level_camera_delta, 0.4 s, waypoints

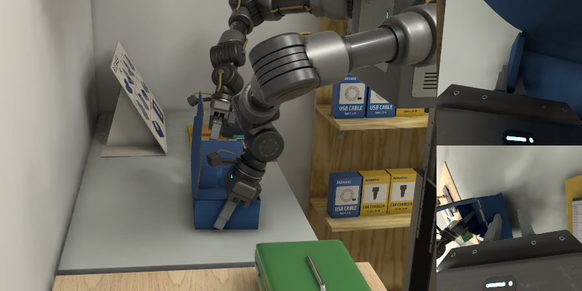R -12 562 1560, -20 77 -61, -5 61 79, 34. L 10 615 1237, -44 90 -3, -7 0 100, 9. Camera 1515, 0 33 94, 100 -1 0

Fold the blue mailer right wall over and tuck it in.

R502487448482508508520 L499502501500500502491
